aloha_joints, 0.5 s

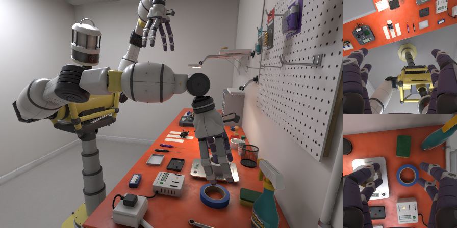R joints 111 9 -122 41 119 -69 109, 1051 -205 968, 32 5 -94, 14 -99 0, 127, tips 29 -77 235, 29 76 235, -29 76 235, -29 -76 235. L joints 164 11 -133 59 -21 115 -59, 535 200 1499, 0 0 -100, -7 -100 0, 202, tips 29 117 235, 29 -117 234, -29 -117 234, -29 117 234. Torso joints 509. Camera 1146 -840 1333, -44 87 -24, 89 45 0
[2.857, 0.190, -2.327, 1.036, -0.374, 2.008, -1.032, 1.00, 0.029, 0.117, 0.235, 0.029, -0.117, 0.234, -0.029, -0.117, 0.234, -0.029, 0.117, 0.234, 1.929, 0.149, -2.134, 0.715, 2.076, -1.211, 1.904, 0.63, 0.029, -0.077, 0.235, 0.029, 0.076, 0.235, -0.029, 0.076, 0.235, -0.029, -0.076, 0.235, 0.509]

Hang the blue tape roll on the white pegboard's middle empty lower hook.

[2.857, 0.190, -2.327, 1.035, -0.375, 2.010, -1.033, 1.00, 0.029, 0.117, 0.235, 0.029, -0.117, 0.234, -0.029, -0.117, 0.234, -0.029, 0.117, 0.234, 1.892, 0.200, -2.135, 0.745, 2.023, -1.157, 1.926, 0.63, 0.029, -0.077, 0.234, 0.029, 0.077, 0.235, -0.029, 0.076, 0.235, -0.029, -0.077, 0.235, 0.509]
